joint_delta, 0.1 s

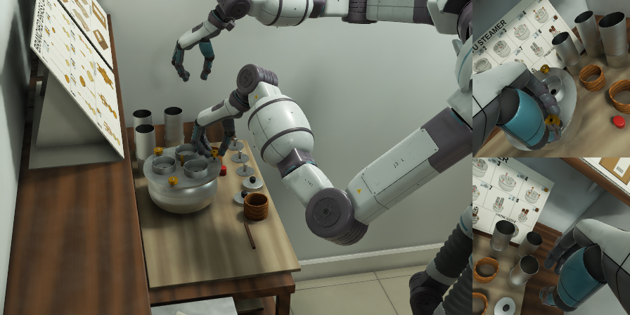R joints 76 53 -58 95 55 -70 34, 800 -325 275, -1 0 -100, 100 6 -1, 32, tips 21 31 153, 34 84 155, 9 84 154. L joints 57 12 -53 100 12 -95 56, 706 -81 160, 0 0 -100, -100 -5 0, 16, tips 21 -39 153, 33 -75 155, 9 -76 154. Torso joints 539. Base. Camera 452 1608 1174, 10 -85 -52, -99 -12 1

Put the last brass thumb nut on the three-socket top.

Rt500500500i500500500m500500500 L497500499498498504501485t501491498i500504499m500505498 B500500500
